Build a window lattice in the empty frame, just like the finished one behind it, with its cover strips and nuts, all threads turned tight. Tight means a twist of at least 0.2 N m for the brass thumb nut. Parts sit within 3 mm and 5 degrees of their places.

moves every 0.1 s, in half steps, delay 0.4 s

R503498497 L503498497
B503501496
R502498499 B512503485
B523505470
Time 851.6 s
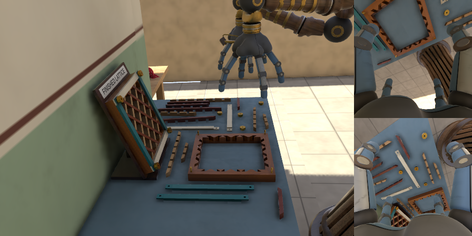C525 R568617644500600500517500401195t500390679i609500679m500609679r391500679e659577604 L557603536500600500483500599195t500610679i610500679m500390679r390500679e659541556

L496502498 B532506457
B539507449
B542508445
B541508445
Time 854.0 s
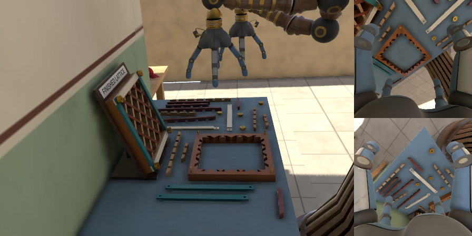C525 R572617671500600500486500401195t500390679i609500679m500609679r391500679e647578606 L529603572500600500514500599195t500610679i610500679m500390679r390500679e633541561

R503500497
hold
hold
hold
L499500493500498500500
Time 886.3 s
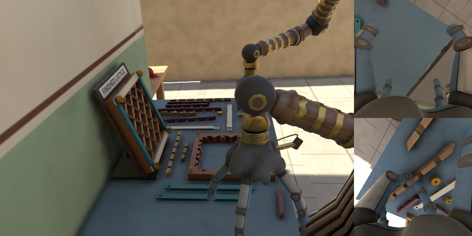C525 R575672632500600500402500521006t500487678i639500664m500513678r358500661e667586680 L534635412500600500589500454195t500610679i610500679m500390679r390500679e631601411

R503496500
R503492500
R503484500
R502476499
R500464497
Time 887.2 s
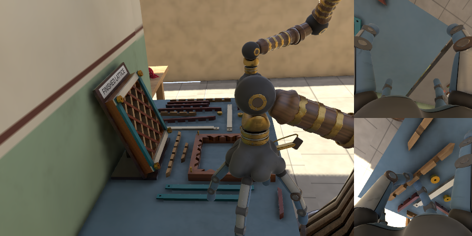C525 R575668632500600500402500521006t500487678i637500665m500513678r355500658e666585681 L534635412500600500589500454195t500610679i610500679m500390679r390500679e631601411

R457482409500482500500
R455494403500478500500
R456498402500476500500
R457500403500476500500
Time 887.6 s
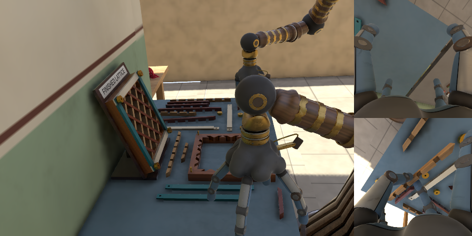C525 R571657623500600500401500517006t500487678i637500665m500513678r355500658e655587680 L534635412500600500589500454195t500610679i610500679m500390679r390500679e631601411

R456500404498476501500
R456500404500476503500e410506452
R456500404500476503500e410500449
R456498404498474501500e413500444
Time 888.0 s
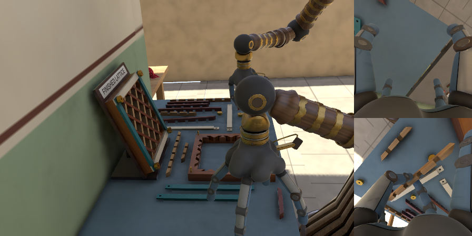C525 R561655602501600500400501500006t500487678i637500665m500513678r355500658e634592670 L534636412500600500589500454195t500610679i610500679m500390679r390500679e631601411

R456498404498474501500e417496439
R456500404500476503500e420492436
R457500406498476504500e421488435
R457498406497476503500e425484432
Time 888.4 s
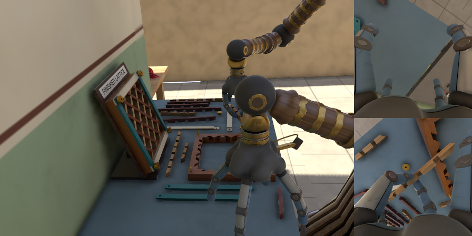C525 R550655580501600501402501481006t500487678i637500665m500513678r355500658e613593658 L534635411500600500589500454195t500610679i610500679m500390679r390500679e631601411

R454498406498476501500e426478428
R453498407497476503500e429474426
R456500407497476503500e435474424
R454502409498480504500e440472420
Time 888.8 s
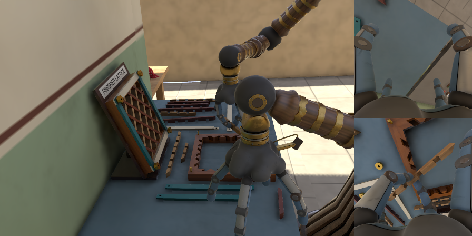C525 R540656558501600501407501463006t500487678i637500665m500513678r355500658e594590643 L534636411500600500589500454195t500610679i610500679m500390679r390500679e632601411

R457504412498484504500e449474418
R464516427497490503500e464482427
R471528446497494503500
R483530473
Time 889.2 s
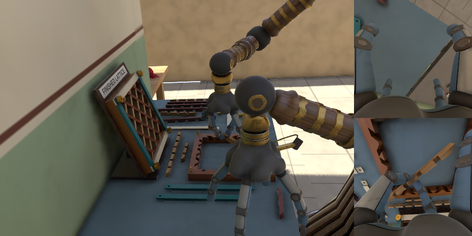C525 R530656537501600501416502446006t500487678i637500665m500513678r355500658e579584625 L534636411500600500589500454195t500610679i610500679m500390679r390500679e632601411

R491524492
R497514503
hold
hold
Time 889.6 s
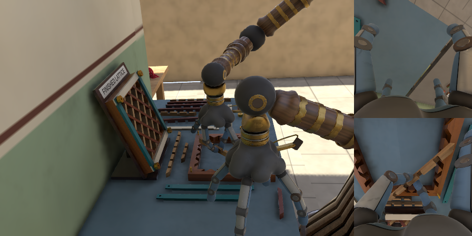C525 R523661521501600501420501440006t500487678i637500665m500513678r355500658e574581611 L534636411500600500589500454195t500610679i610500679m500390679r390500679e632601411

hold
hold
hold
R501498504
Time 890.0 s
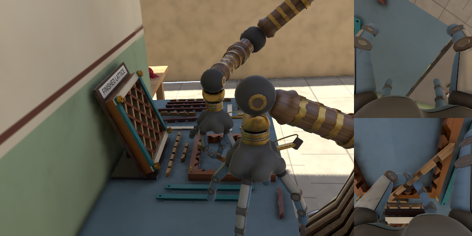C525 R522663521500600500420500440006t500487678i637500665m500513678r355500658e574582611 L534636411500600500589500454195t500610679i610500679m500390679r390500679e632601411

hold
hold
hold
R501500502
R501502502
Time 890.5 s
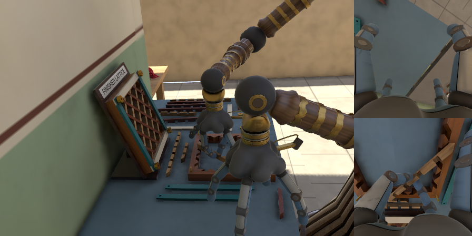C525 R522663521500600500420500441006t500487678i637500665m500513678r355500658e574582611 L534636411500600500589500454195t500610679i610500679m500390679r390500679e632601411

R501506502500498500500
R504508502
R504510502
R501510502
R501510502
R501510502
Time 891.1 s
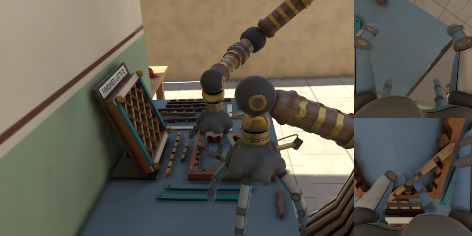C525 R522664521500600500420500440006t500487678i637500665m500513678r355500658e574582611 L534636411500600500589500454195t500610679i610500679m500390679r390500679e632601411

R501510502
R501508502
R501512502
R501498502
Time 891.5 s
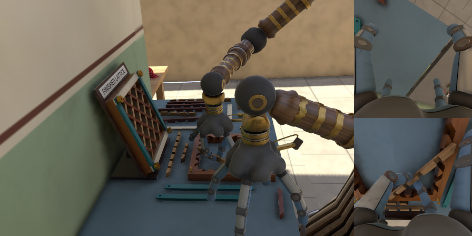C525 R522667521500600500420500440006t500487678i637500665m500513678r355500658e575583610 L534636411500600500589500454195t500610679i610500679m500390679r390500679e632601411

Ri503500497r501500501
R501500502
Ri503500497
Ri503500498
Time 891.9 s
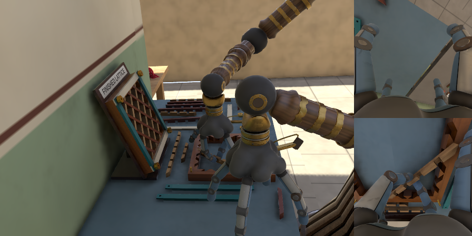C525 R522668521500600500420500440006t500487678i637500665m500512678r355500658e575583610 L534635411500600500589500454195t500610679i610500679m500390679r390500679e632601411

hold
Rr500500499
R503496500i503500498
R503490500
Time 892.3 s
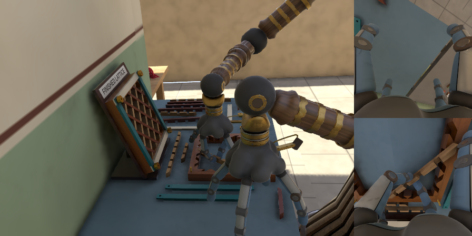C525 R522668521500600500420500440006t500487678i634500667m500512678r356500658e575584610 L534636411500600500589500454195t500610679i610500679m500390679r390500679e632601411

R501482502
R500476503
R501478502
R503484503
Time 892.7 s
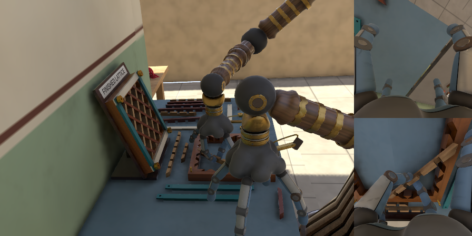C525 R522667521500600500420500440006t500487678i638500665m500512678r357500659e575583610 L534636411500600500589500454195t500610679i610500679m500390679r390500679e632601411

R503490503
hold
hold
R503500500
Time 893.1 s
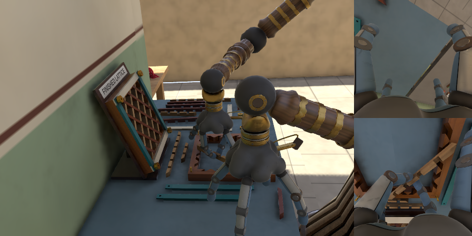C525 R522663521500600500420500440006t500487678i637500665m500512678r358500659e574582611 L534636411500600500589500454195t500610679i610500679m500390679r390500679e632601411

hold
hold
R503500500
hold
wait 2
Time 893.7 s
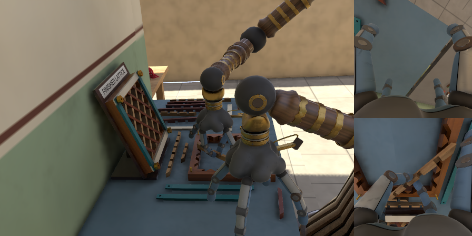C525 R522662521500600500420500440006t500487678i637500665m500512678r358500659e574582611 L534636411500600500589500454195t500610679i610500679m500390679r390500679e632601411

R503502500501500502500
R503506500504502502500
R503510500505502503500
R503510500
R504510502
R503510503
R501510502
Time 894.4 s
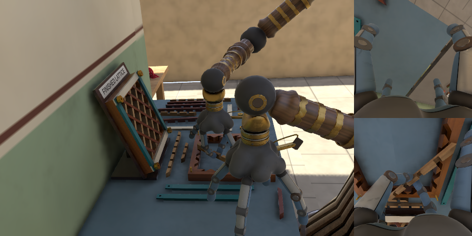C525 R522664521499600502420500441006t500487678i637500665m500512678r358500659e574582609 L534636411500600500589500454195t500610679i610500679m500390679r390500679e632601411

R501508502
R501508502
R501510502
R503510500
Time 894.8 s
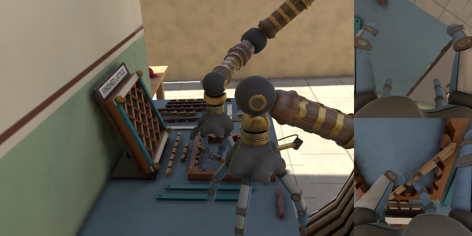C525 R522666521498600503420500441006t500487678i637500665m500512678r358500659e575583609 L534636411500600500589500454195t500610679i610500679m500390679r390500679e632601411

R503508500
R501510502i503500498r502500501
Ri503500497
R504504502i503500497m500487492
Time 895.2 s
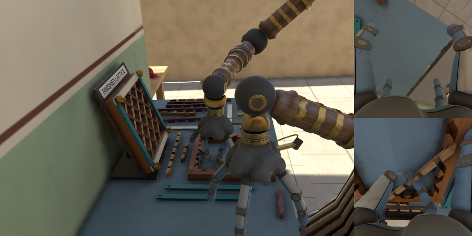C525 R522669521498600503420500441006t500487678i637500665m500512678r358500659e575584608 L534636411500600500589500454195t500610679i610500679m500390679r390500679e632601411

R504502502i503499497m500488493
Ri503499497
R501500502501500502500t500512493
Rt500506497m500494497
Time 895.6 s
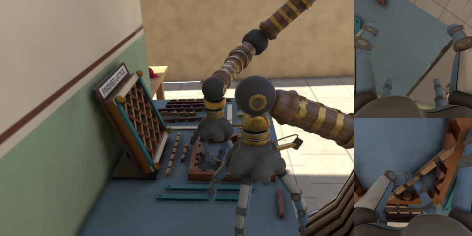C525 R522670521499600502419500441006t500487678i641500662m500512678r360500661e576585608 L534636411500600500589500454195t500610679i610500679m500390679r390500679e632601411

Rt500499500i499501501m500499500e494494499
R501502502t500499500m500501500
Rt500498500m500502500
Rt500498499i499500501m500502499
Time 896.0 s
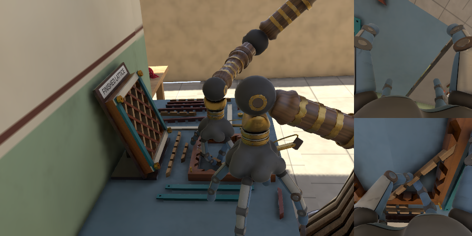C525 R522670521498600503419500441007t500487678i644499659m500513678r361500661e576585608 L534636411500600500589500454195t500610679i610500679m500390679r390500679e632601411

Rt500497500m500503500
Rt500497500m500503500
Rt500499500i498500502
hold
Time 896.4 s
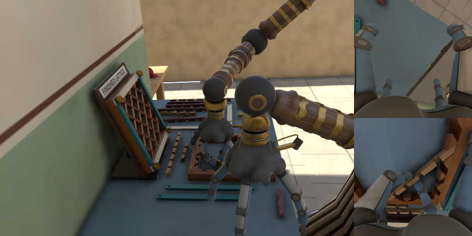C525 R522671521498600503419500441011t500484678i644500659m500515678r361500661e575584608 L534636411500600500589500454195t500610679i610500679m500390679r390500679e632601411

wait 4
R501498502i498499501
R501494502
R503492503i498499502
R503480503
R502462506i500501500m500501500
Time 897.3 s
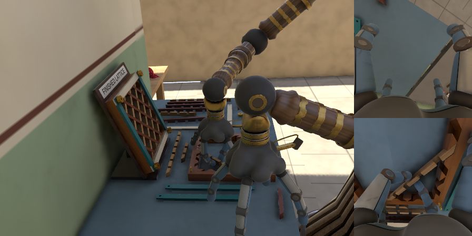C525 R522671521498600503419500441017t500482678i643500660m500518678r361500661e575584608 L534636411500600500589500454195t500610679i610500679m500390679r390500679e632601411

R505448525500504500500t500499500i502501498r498500499
R507446553500512500500t500498501i503500497m500502501r496500498e504494553
R507460582500524500500i504500497r499500501e519504567
R509478596499536498500r500500501e535518572
